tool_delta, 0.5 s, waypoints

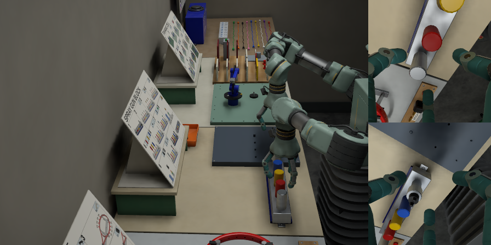R 304 879 1642, 0 100 0, 100 0 -9, 69, tips 0 -43 146, 37 21 146, -37 21 146. L 284 907 1355, 0 100 1, 67 -1 74, 75, tips 0 43 147, 37 -21 146, -43 -28 147. Base. Camera 1037, -2 46 89, 100 5 0

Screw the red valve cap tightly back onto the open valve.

R500500500500500500501t500500500i500500500m500500500 L430449444501500435495t500500500i500500500m506506500 B500500500
